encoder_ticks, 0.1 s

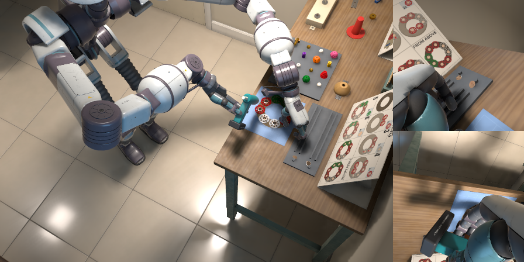R joints 132 15 -114 121 33 -68 -42, 684 151 175, 99 8 -11, -14 45 -88, 38, tips 25 50 153, 34 97 156, 7 120 156. L joints 87 53 -61 92 58 -55 31, 849 286 41, 0 -13 -99, -99 16 -2, 21, tips 24 -29 133, 25 -87 135, 8 -55 92. Torso joints 391. Base. Camera 1204 -449 1476, -39 29 -88, 70 71 -8
3547,2213,755,3425,2418,1276,1572,38,25,50,153,34,97,156,7,120,156,3042,2649,1350,3099,2711,1425,2405,21,24,-29,133,25,-87,135,8,-55,92,391,0,0,2048

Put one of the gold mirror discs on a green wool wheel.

3547,2214,755,3426,2417,1276,1573,23,31,72,144,31,73,151,7,120,156,3050,2596,1356,3071,2621,1376,2544,21,24,-29,133,25,-87,135,8,-55,92,391,0,0,2048
